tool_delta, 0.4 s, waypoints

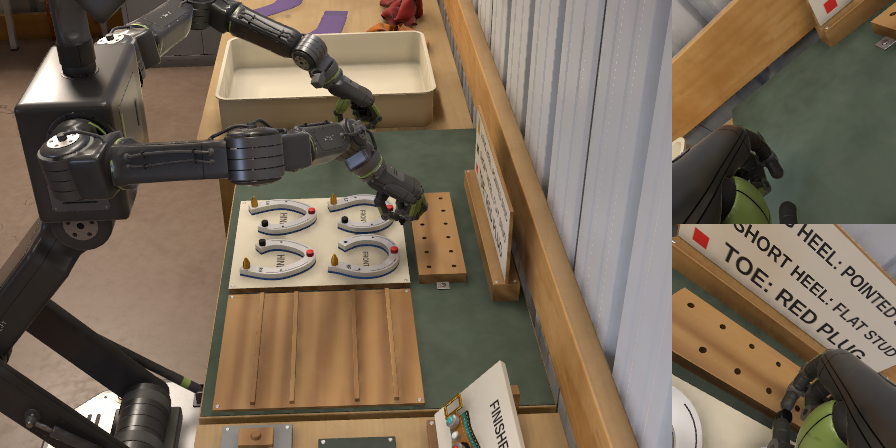R 95 1024 1592, 2 100 0, 100 -2 -4, 2, tips 18 33 107, 18 57 109, 7 44 64, -10 41 57, -22 41 52. L 14 1033 2006, 0 100 -2, -100 0 -1, 13, tips 17 -27 106, 17 -67 108, 6 -43 74, -10 -40 66, -21 -39 59. Base. Camera 1076, -2 54 84, 100 4 0

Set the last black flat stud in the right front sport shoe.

R490408502501500507498t501517490i504483488m500501499r499501499l500501499 L499500500500500500499t500500500i500500500m500500500r500500499l500500500 B500500500
